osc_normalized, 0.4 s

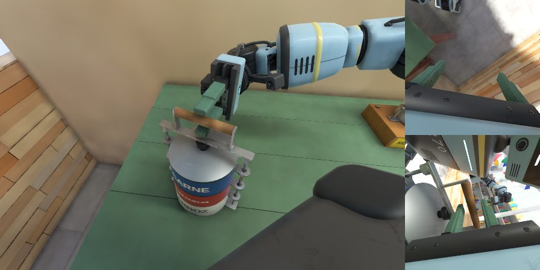R 393 -142 246, -56 83 0, 0 0 100, 36. L 327 377 288, 0 0 -100, 0 100 0, 110. Base. Head -29 47. Camera 211 -39 437, 59 -33 -74, -49 -87 0

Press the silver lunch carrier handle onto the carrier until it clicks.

[0.016, -0.031, -0.001, 0.000, 0.000, 0.000, 0.35, 0.000, 0.000, 0.000, 0.000, 0.000, 0.000, -1.00, 0.000, 0.000, 0.000, 0.000, 0.000]
